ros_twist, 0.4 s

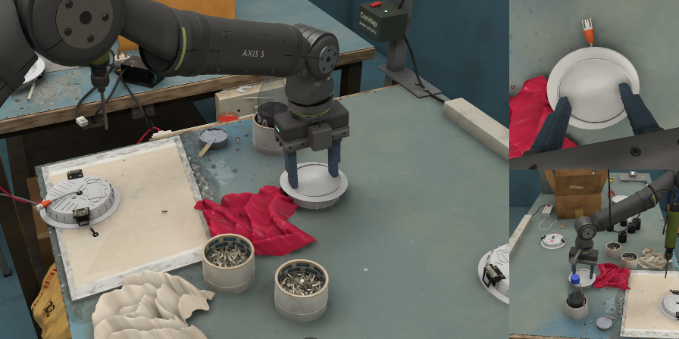R 343 684 42, 6 5 -100, 75 66 8, 62. Camera 582 -129 640, -32 76 -57, 92 38 -1

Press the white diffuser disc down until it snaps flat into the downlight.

twist: {linear: {x: 0.000, y: 0.001, z: -0.001}, angular: {x: 0.00, y: 0.00, z: 0.19}}
gripper: {position: 0.062}
